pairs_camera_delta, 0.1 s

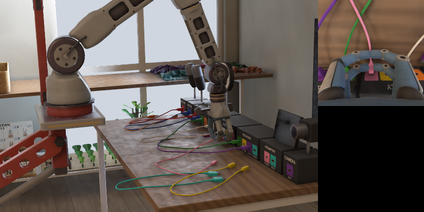R 225 127 1866, 9 98 20, -28 -17 95, 0, tips 18 -7 129, 18 5 128, -18 12 131, -18 -12 132. Base. Camera 527, -3 -98 -20

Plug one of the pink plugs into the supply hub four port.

position x=+6 y=+0 z=+1 thumb thumb_x=+0 thumb_y=+19 thumb_z=-15 index index_x=+0 index_y=-27 index_z=-25 middle middle_x=+0 middle_y=-35 middle_z=-31 ring ring_x=+0 ring_y=+36 ring_z=-31 | base forward=+0 left=+0 turn_left=+0.0
